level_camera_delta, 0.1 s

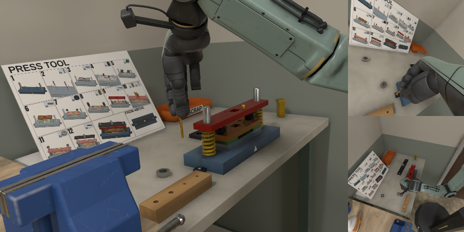R 0 143 637, 0 100 -1, -8 1 100, 0, tips 19 47 148, 31 66 150, 8 63 150, -13 49 73. Base. Camera 306, -2 24 97, 100 8 0

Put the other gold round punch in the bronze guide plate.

R509480545501500500500t500504499i499497499m500499499r500500499
